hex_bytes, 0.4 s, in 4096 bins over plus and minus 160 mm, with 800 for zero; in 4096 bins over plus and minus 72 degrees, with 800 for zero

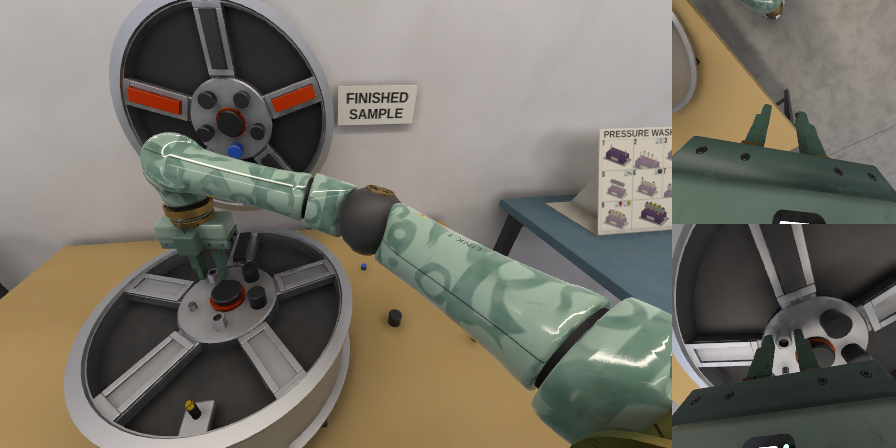R -230 344 348, 0 100 -1, 100 0 -1, 28. L -503 258 -78, 0 100 -1, -67 0 -74, 35. Base. Head -32 34. Camera 527, 0 56 83, 100 0 0

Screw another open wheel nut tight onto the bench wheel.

7FE8038027FB7FF2D7BE7800800800800800800AEE800800800800800
